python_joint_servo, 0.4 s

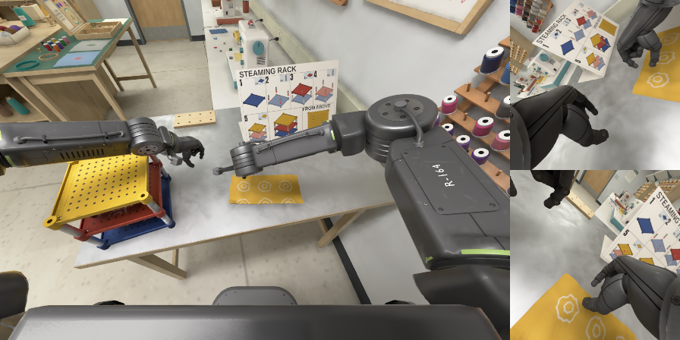R joints 92 12 -113 102 46 -71 102, 505 38 65, 1 0 -100, 100 6 1, 13, tips 13 21 105, 12 57 106, 5 36 62, -8 34 55, -18 33 50. L joints 106 57 -125 113 65 -34 38, 521 195 107, 2 0 -100, -85 52 -2, 17, tips 13 -18 104, 13 -60 105, 6 -36 63, -8 -34 56, -18 -33 50. Torso joints 698. Base. Head 0 52. Camera 129 1 560, 61 0 -79, 0 -100 0
right.servo_j([1.600, 0.213, -1.975, 1.782, 0.805, -1.232, 1.783])
right.gripper.move(0.013)
right.move_thumb(0.013, 0.021, 0.105)
right.move_index(0.012, 0.057, 0.106)
right.move_middle(0.005, 0.036, 0.062)
right.move_ring(-0.008, 0.034, 0.055)
right.move_little(-0.018, 0.033, 0.050)
left.servo_j([1.858, 0.993, -2.176, 1.971, 1.143, -0.597, 0.666])
left.gripper.move(0.017)
left.move_thumb(0.013, -0.018, 0.104)
left.move_index(0.013, -0.060, 0.105)
left.move_middle(0.006, -0.036, 0.063)
left.move_ring(-0.008, -0.034, 0.056)
left.move_little(-0.018, -0.033, 0.050)
torso.move(0.698)
base.move(0.000, 0.000, 0.000)
head.move(-0.001, 0.908)

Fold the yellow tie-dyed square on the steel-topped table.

right.servo_j([1.533, 0.073, -1.971, 1.598, 0.819, -1.207, 1.757])
right.move_middle(0.005, 0.036, 0.063)
right.move_ring(-0.008, 0.034, 0.056)
left.servo_j([1.842, 0.970, -2.157, 1.868, 1.381, -0.555, 0.349])
left.gripper.move(0.018)
left.move_thumb(0.013, -0.019, 0.104)
left.move_index(0.012, -0.060, 0.105)
left.move_little(-0.017, -0.033, 0.049)
torso.move(0.700)
base.move(0.000, 0.000, 0.001)
head.move(0.000, 0.908)
